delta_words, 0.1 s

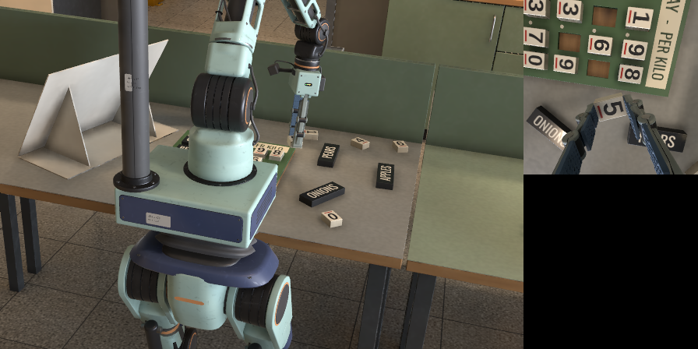R 132 751 1739, -7 100 -7, -15 6 99, 43. Base. Camera 850, 3 45 89, 100 -6 0

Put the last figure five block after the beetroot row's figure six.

R left 30 down 7 near 13 tipnear 1 cw 15 tipleft 1 close 9
